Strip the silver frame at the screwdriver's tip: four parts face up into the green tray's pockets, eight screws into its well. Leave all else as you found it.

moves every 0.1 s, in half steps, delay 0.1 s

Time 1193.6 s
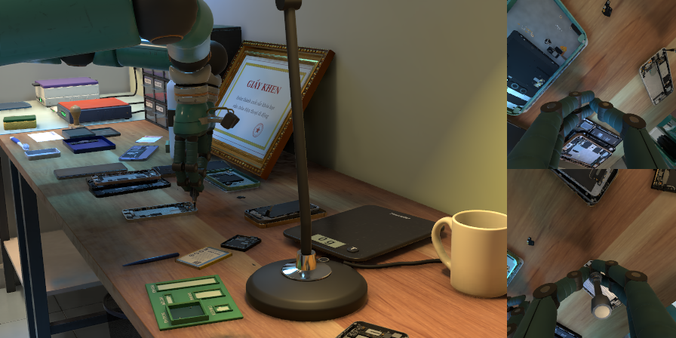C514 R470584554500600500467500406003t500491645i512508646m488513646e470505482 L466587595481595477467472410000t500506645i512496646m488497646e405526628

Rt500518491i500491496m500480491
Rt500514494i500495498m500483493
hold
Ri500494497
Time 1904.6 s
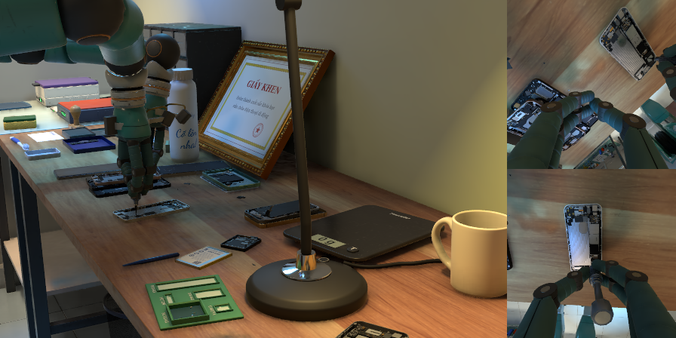C514 R444585550500600499557499418003t500491645i512509646m488513645e446504479 L442583586480595477467471410000t500506645i512496646m488497646e382523619

Rt500514493i500496498m500482492
R498500500
R498502500
R500504500
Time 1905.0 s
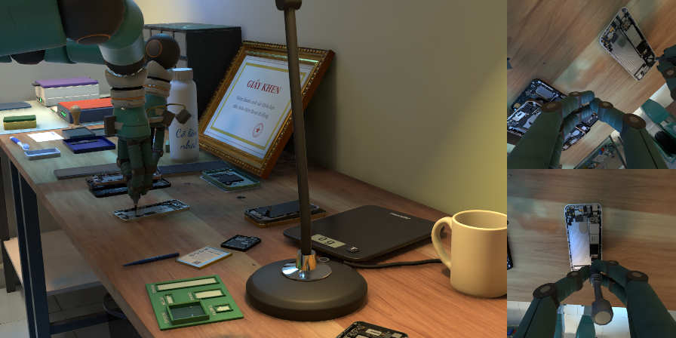C514 R443584550500600500557499418004t500490645i512509646m488513645e446504479 L443583586480595477467471410000t500506645i512496646m488497646e382523619

hold
R500504500t500515493i500494498
Rt500518491i500492497m500480490
Rt500520490i500491497m500478490
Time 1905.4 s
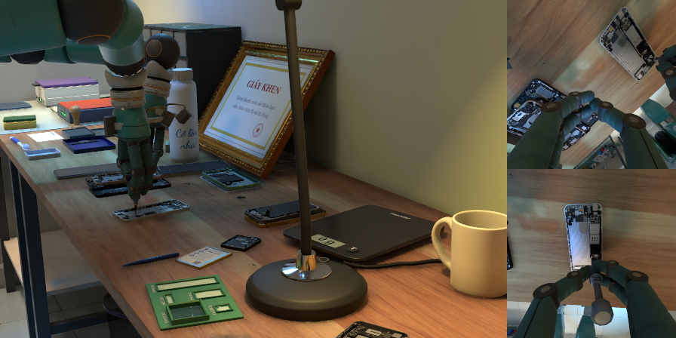C514 R443585550500600500557500418003t500490645i512509646m488513645e446504479 L442583586480595477467471410000t500506645i512496646m488497646e382523619

Rt500521489i500490496m500478489
hold
hold
hold
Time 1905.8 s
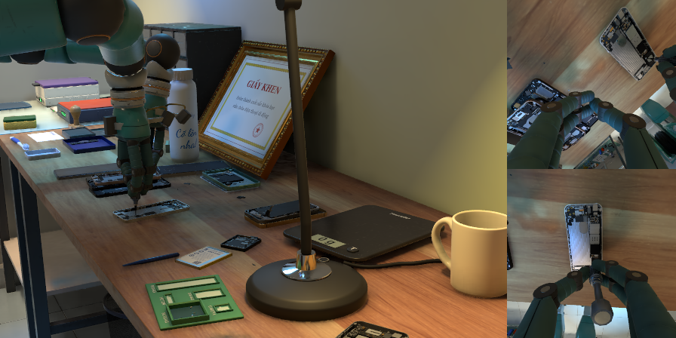C514 R443585550500600500557499418003t500491645i512509646m488513645e446504479 L442583586480595477467471410000t500506645i512496646m488497646e382523619

hold
hold
hold
hold
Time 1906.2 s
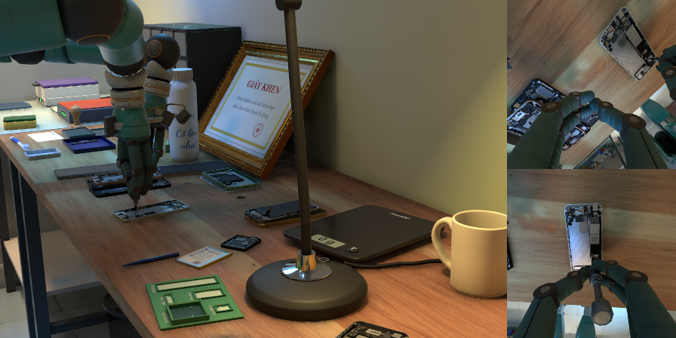C514 R443585550500600500557499418003t500491645i512509646m488513645e446504479 L442583586480595477467471410000t500506645i512496646m488497646e382523619

hold
hold
hold
R500504500500470502500
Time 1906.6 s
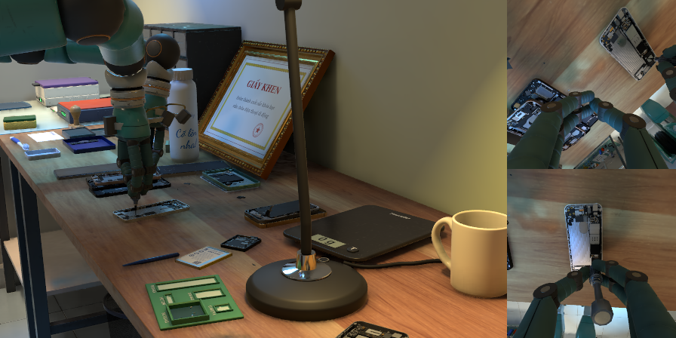C514 R443585550500600500557499418003t500491645i512509646m488513645e446504479 L442583586480595477467471410000t500506645i512496646m488497646e382523619

R498504500500438502500
R498504498500416500500e500500500
R496504499500404500500
R496504499500398500500
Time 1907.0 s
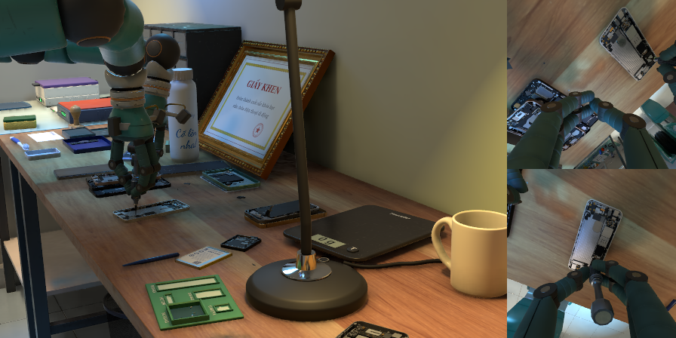C514 R443585550500600500592500460003t500491645i512509646m488513645e446504479 L442583586480595477467471410000t500506645i512496646m488497646e382523619

R496504499500396500500
R498504498498394500500e500504502
R497504496498396500500
R497504496500396500500
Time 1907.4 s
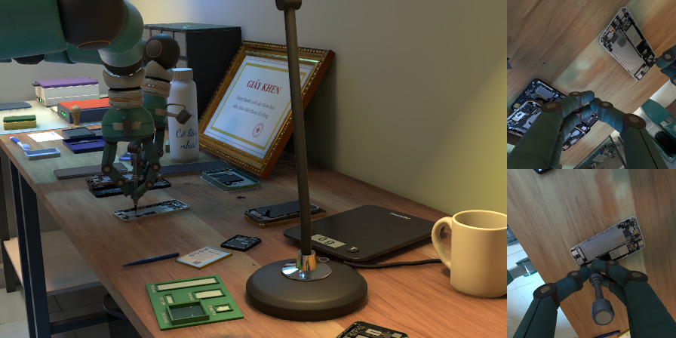C514 R442585550500600500594500535003t500491645i512509646m488513645e447506479 L442583586480595477467471410000t500506645i512496646m488497646e382523619

R497504496500402502500
R499504496500438500500e500500500
R500504498500476500500
hold
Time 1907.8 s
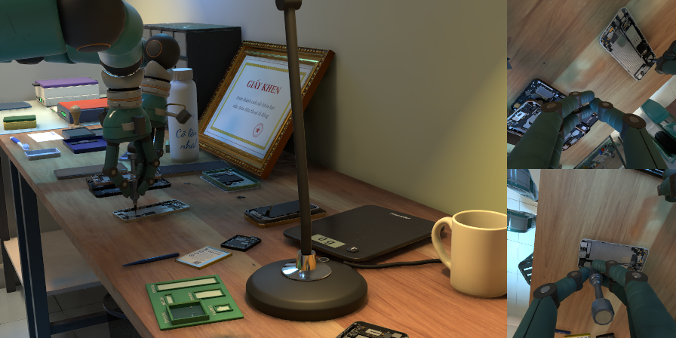C514 R442585550500600500568500573003t500491645i512509646m488513645e447506478 L443583586480595477467471410000t500506645i512496646m488497646e382523619

hold
hold
hold
hold
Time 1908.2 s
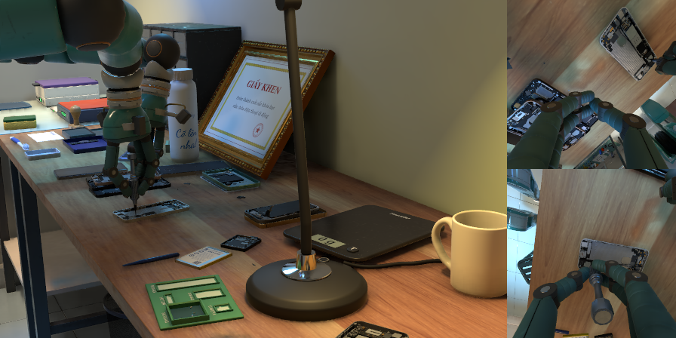C514 R442585550500600500568500573003t500491645i512509646m488513645e447506478 L442583586480595477467471410000t500506645i512496646m488497646e382523619

hold
hold
hold
hold
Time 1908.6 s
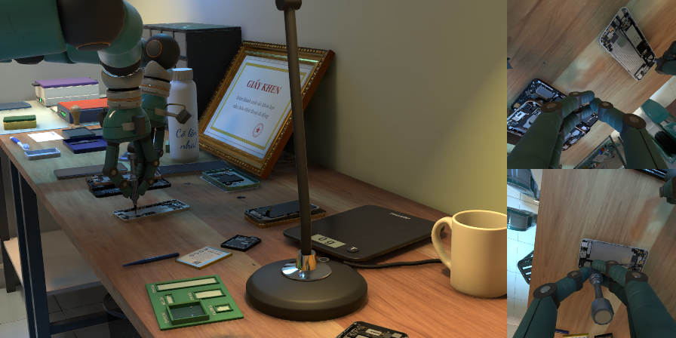C514 R442585550500600500568500573003t500491645i512509646m488513645e447506478 L442583586480595477467471410000t500506645i512496646m488497646e382523619

hold
hold
hold
R500504498498470500500
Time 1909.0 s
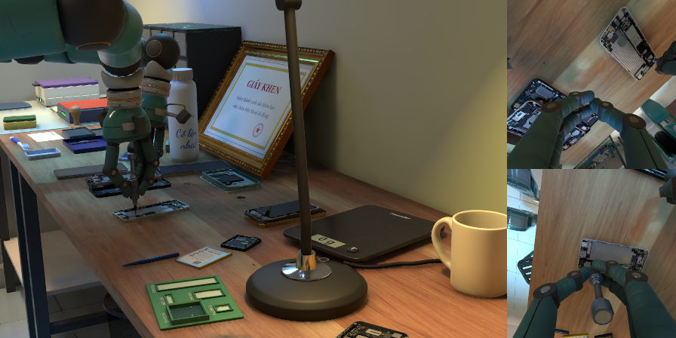C514 R442585550500600500568500573003t500491645i512509646m488513645e447506478 L442583586480595477467471410000t500506645i512496646m488497646e382523619

R499504496498438500500
R501504496500416500500
R501504496500402502500e501504494
R501504496498396502500
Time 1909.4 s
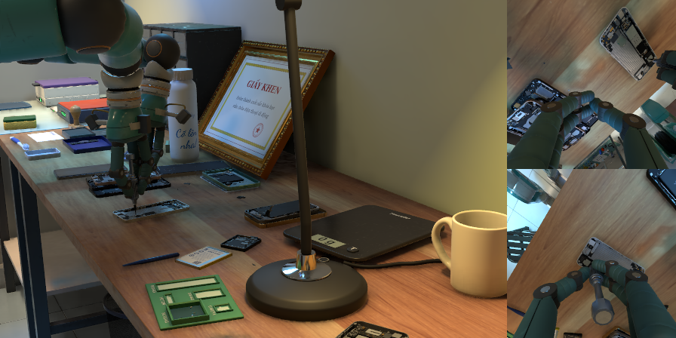C514 R442584549500600500528500596003t500491645i512509646m488513645e447507477 L442583586480595477467471410000t500506645i512496646m488497646e382523619

R503504495498396500500
R503504495500396500500e501504494
R503504495500394500500
R504504497500394500500
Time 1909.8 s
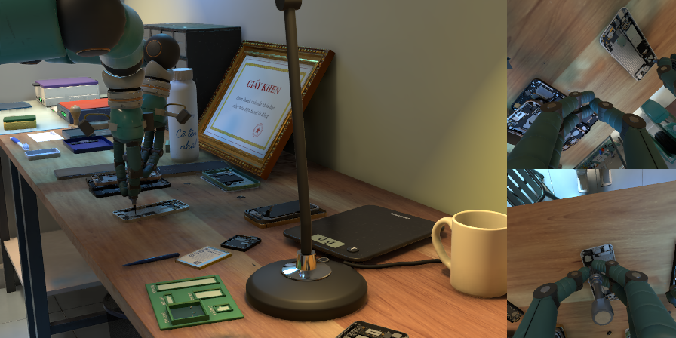C514 R442584548500600500454500589003t500491645i512509646m488513645e447507476 L442583586480595477467471410000t500506645i512496646m488497646e382523619

R504504499498402500500e500504502
R504504499498438500500
R500504498500476500500
R500504498
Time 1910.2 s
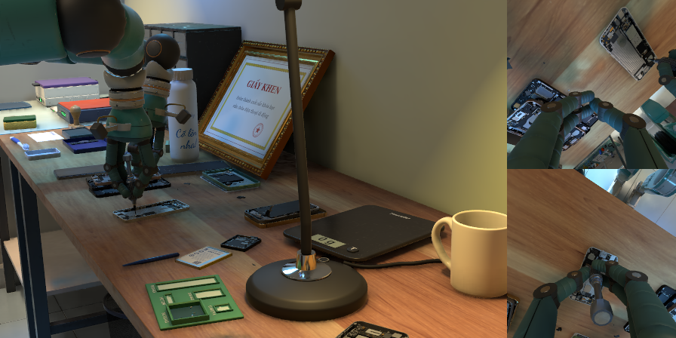C514 R443584548500600500413500550003t500491645i512509646m488513645e447508476 L442583586480595477467471410000t500506645i512496646m488497646e382523619

hold
hold
hold
hold
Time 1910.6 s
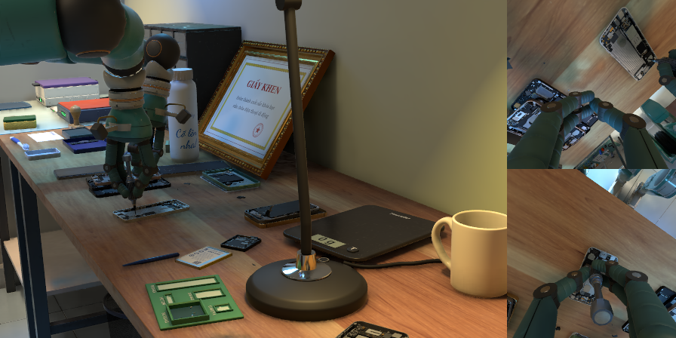C514 R443584548500600500413500550003t500491645i512509646m488513645e447508476 L442583586480595477467471410000t500506645i512496646m488497646e382523619

hold
hold
hold
hold
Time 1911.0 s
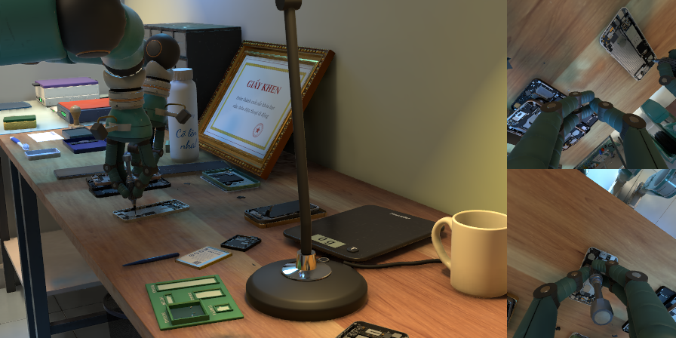C514 R443584548500600500413500550003t500491645i512509646m488513645e447508476 L442583586480595477467471410000t500506645i512496646m488497646e382523619

hold
hold
hold
R502504500498476500500
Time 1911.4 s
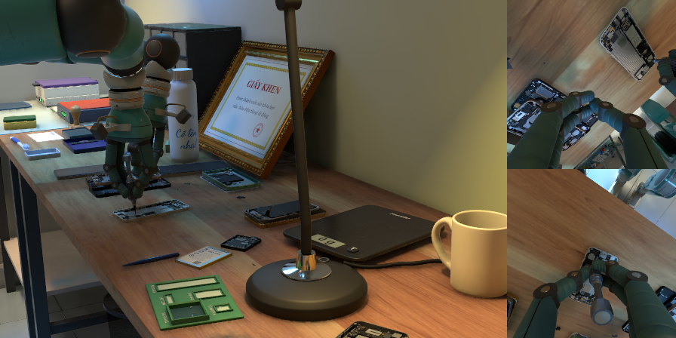C514 R443584548500600500413500550003t500491645i512509646m488513645e447508476 L442583586480595477467471410000t500506645i512496646m488497646e382523619

R502504500498450500500
R502506500498430500500e500502500
R504506499500420500500
R504504499500414500500
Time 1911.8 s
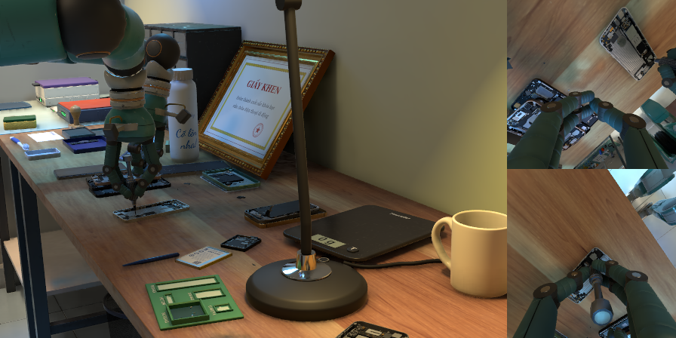C514 R444584548500600500400500506003t500491645i512509646m488513645e447508476 L442583586480595477467471410000t500506645i512496646m488497646e382523619

R504504499498414500500e500502502
R502506502498414500500
R501504504498414500500
R500504502500414500500
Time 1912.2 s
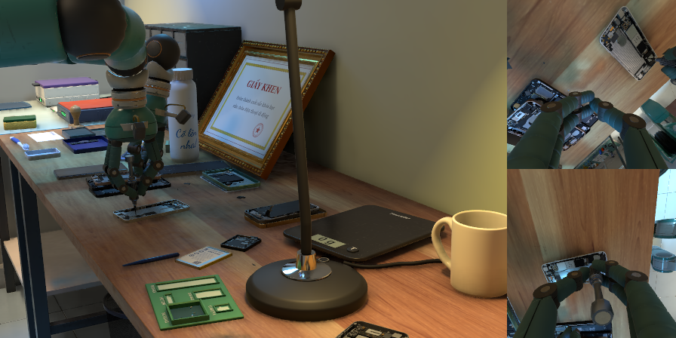C514 R444584549500600500416500446003t500491645i512509646m488513645e447509476 L442583586480595477467471410000t500506645i512496646m488497646e382523619

R500506502500414500500e500504500
R500506502500414500500
R501504504498420500500
R500506502498448500500
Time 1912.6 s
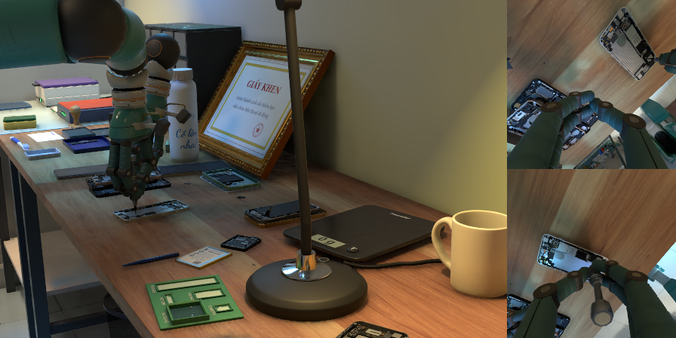C514 R444584550500600500462500407003t500491645i512509646m488513645e447510477 L442583586480595477467471410000t500506645i512496646m488497646e382523619

hold
hold
hold
hold
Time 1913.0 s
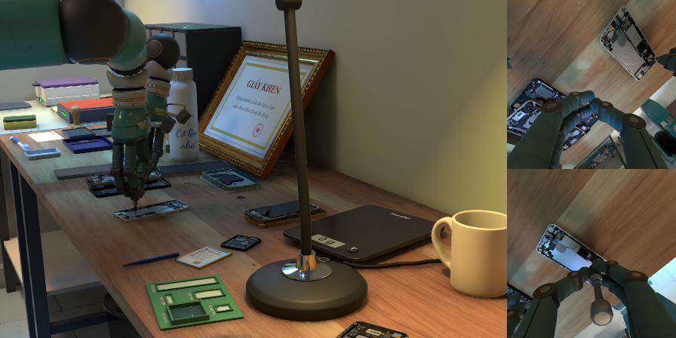C514 R444584550500600500470500405003t500491645i512509646m488513645e447510477 L442583586480595477467471410000t500506645i512496646m488497646e382523619

hold
hold
hold
hold
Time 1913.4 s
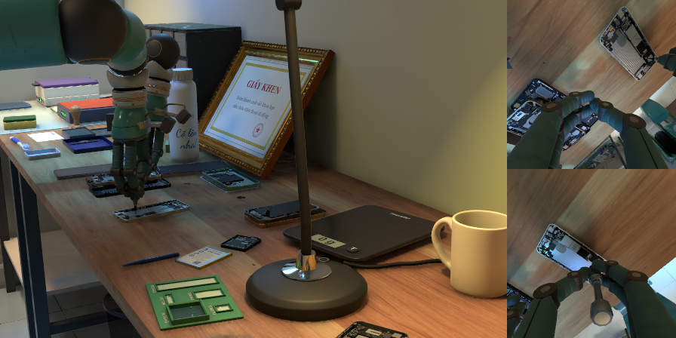C514 R444584550500600500470500405003t500491645i512509646m488513645e447510477 L442583586480595477467471410000t500506645i512496646m488497646e382523619

hold
hold
hold
hold
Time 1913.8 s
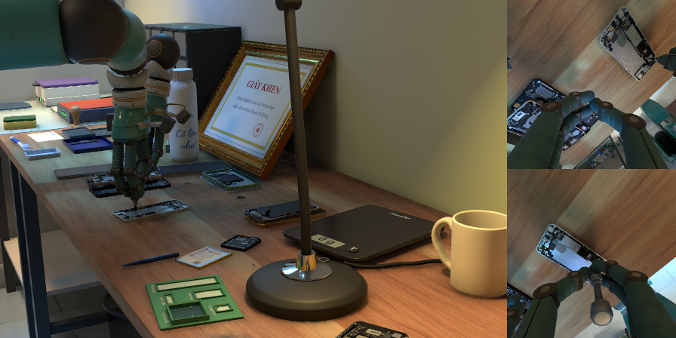C514 R444584550500600500470500405003t500491645i512509646m488513645e447510477 L442583586480595477467471410000t500506645i512496646m488497646e382523619

R500500500e500494498
R500496500e499490496
R500488500
R500482500500506500500t500516492i500495498m500482492
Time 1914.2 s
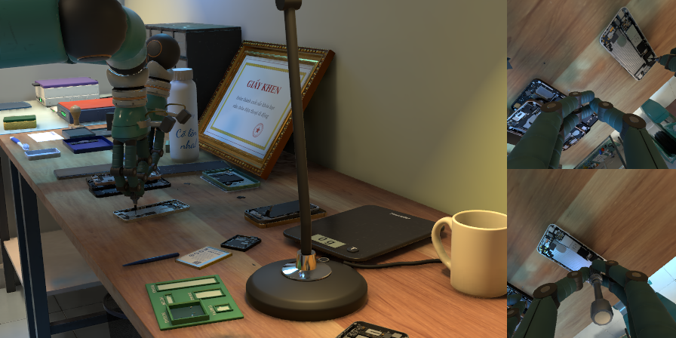C514 R444584550500600499470500405003t500491645i512509646m488513645e447509477 L443583586480595477467471410000t500506645i512496646m488497646e382523619

R500486498500542500500t500515493i500496499m500483493
R501494496500580500500
R501498496502600500500i500495498e500492498
R499500496502602500500t500517491i500493497m500481491
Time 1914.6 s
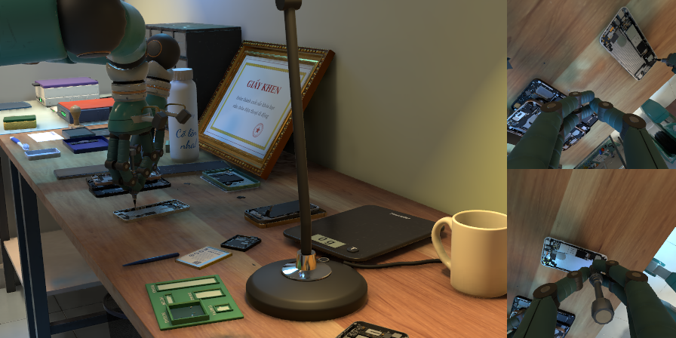C514 R444582549500600500429500430004t500490645i512509646m488513646e447507476 L443583586480595477467471410000t500506645i512496646m488497646e382523619

R497500496500604500500t500519490i500491496m500479490
R498500498500604500500t500521488i500490495m500478489e500496498
R498500498500602500500
R498500498500602500500i500490496e499492496
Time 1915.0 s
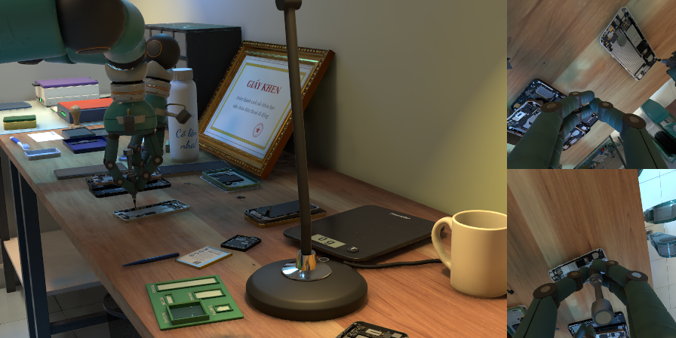C514 R444581549500600500400500498003t500491645i512509646m488513646e447507476 L443583586480595477467471410000t500506645i512496646m488497646e382523619

R496500499500604500500
R496500499500604500500
R496500499500602500500e500496498
R496500501500602500500
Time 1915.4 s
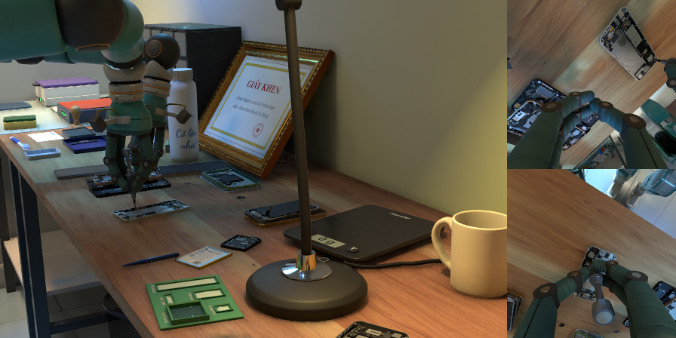C514 R443582548500600499420500560003t500491645i512509646m488513646e447506476 L443583586480595477467471410000t500506645i512496646m488497646e382523619

R496500503502604500500e498488502
R496500503502604500500
R498498502500604500500
R498500502500596502500
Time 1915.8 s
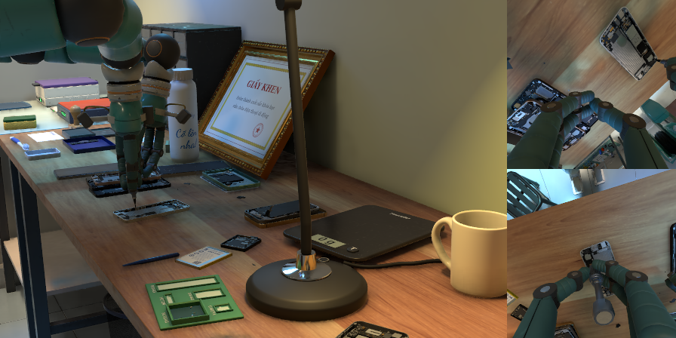C514 R442581549500600500484500599003t500491645i512509646m488513646e447504476 L443583586480595477467471410000t500506645i512496646m488497646e382523619

R498500502500562500500
hold
R500500500t500518491i500492497m500479491
Rt500514493i500495498m500482492
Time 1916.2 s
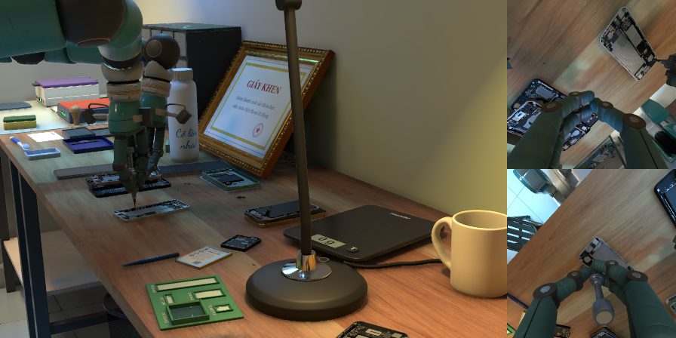C514 R442581549500600499520501598004t500491645i512509646m488513646e447504477 L443583586480595477467471410000t500506645i512496646m488497646e382523619

hold
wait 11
R500500502500544500500e499492504
R499500504500588500500
R499500504502604500500t500515493i500494498
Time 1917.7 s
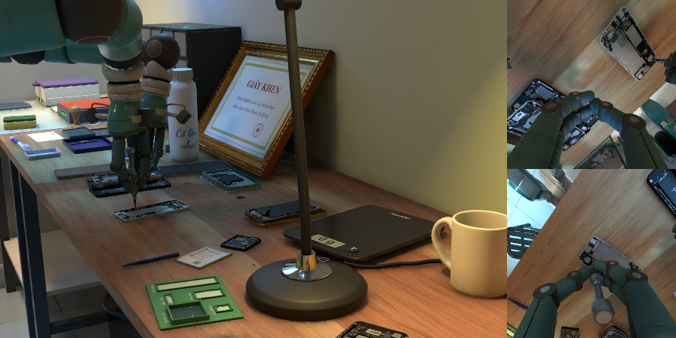C514 R442582549500600499549501587004t500490645i512509646m488513646e446504478 L443583586480595477467471410000t500506645i512496646m488497646e382523619

R501500504502604500500t500518491i500492497m500480491e498490502
R502498502500606500500t500520490i500491496m500478490
R503498504500606500500t500521489i500490495m500477489
R502500502500606500500
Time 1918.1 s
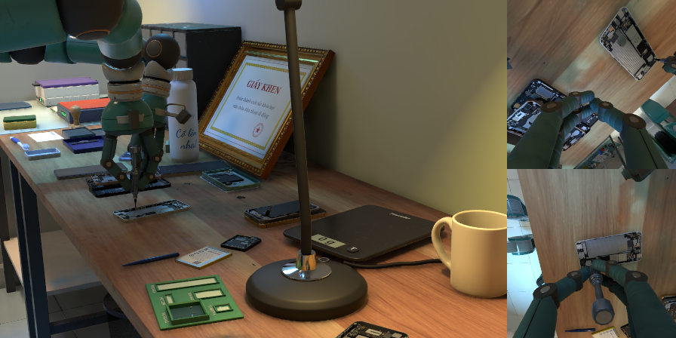C514 R442582550500600500596500528003t500491645i512509646m488513646e446502478 L443583586480595477467471410000t500506645i512496646m488497646e382523619

R502500502500604500500e498492502
R502500502500604500500
R504500501502606500500
R504500501502606500500e498488500
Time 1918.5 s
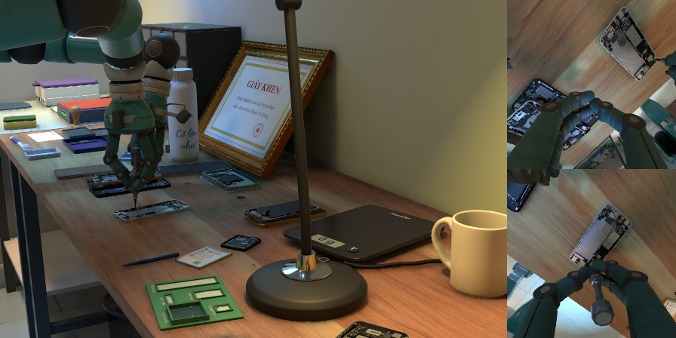C514 R443582550500600500592500462003t500491645i512509646m488513646e446501479 L443583586480595477467471410000t500506645i512496646m488497646e382523619

R504500499500598500500
R502504500500562500500
R500512500500524500500
R500514500t500518491i500492497m500479490
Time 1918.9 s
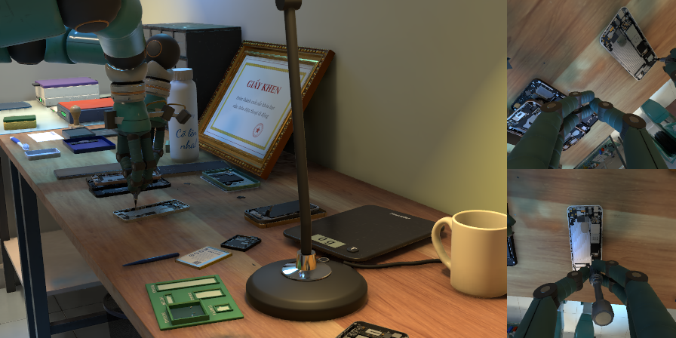C514 R443583550500600500557500418003t500491645i512509646m488513646e446500479 L443583586480595477467471410000t500506645i512496646m488497646e382523619

R500510502t500514493i500496498m500482492
R500506500
R500506500
Ri500495498
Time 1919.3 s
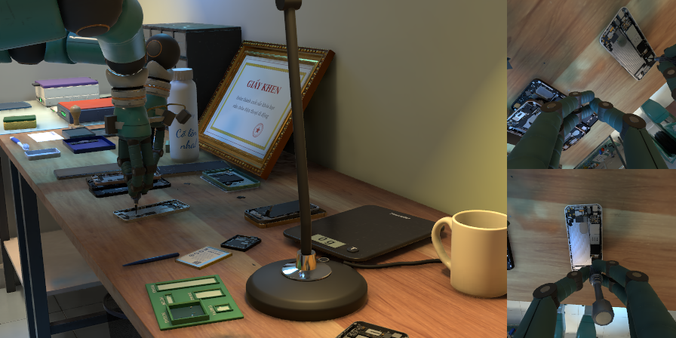C514 R444585550500600500557500418004t500491645i512509646m488513646e446501480 L443583586480595477467471410000t500506645i512496646m488497646e382523619

R500504500
hold
Rt500515493i500494498
Rt500517491i500492497m500480490
